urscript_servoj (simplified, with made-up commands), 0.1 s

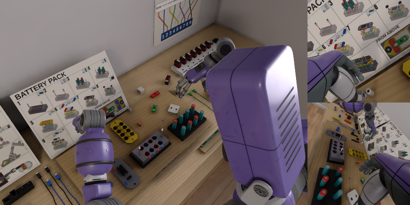R joints 73 58 -15 98 94 -96 -34, 486 -302 185, 0 0 -100, 47 88 0, 96, tips 15 -12 123, 21 106 124, 4 106 125, -13 107 122. L joints 88 18 -44 74 29 -82 34, 681 109 86, 0 0 -100, -100 0 0, 22, tips 15 -28 124, 23 -65 126, 6 -65 125, -10 -40 66. Torso joints 410. Base. Camera 108 333 889, 47 -49 -73, -70 -71 3
right: servoj([1.2823, 1.0106, -0.2702, 1.7130, 1.6322, -1.6725, -0.5953])
right: rq_move(0)
right: set_thumb([0.015, -0.012, 0.123])
right: set_index([0.021, 0.106, 0.124])
right: set_middle([0.004, 0.106, 0.125])
right: set_ring([-0.013, 0.107, 0.122])
left: servoj([1.5375, 0.3078, -0.7597, 1.2964, 0.4994, -1.4246, 0.5854])
left: rq_move(197)
left: set_thumb([0.015, -0.028, 0.124])
left: set_index([0.023, -0.065, 0.126])
left: set_middle([0.006, -0.065, 0.125])
left: set_ring([-0.010, -0.040, 0.066])
set_torso([0.410])
set_base([0.000, 0.000, 0.0000])

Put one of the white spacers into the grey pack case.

left: servoj([1.5179, 0.2889, -0.7702, 1.2897, 0.4339, -1.4391, 0.6780])
left: set_index([0.024, -0.065, 0.126])
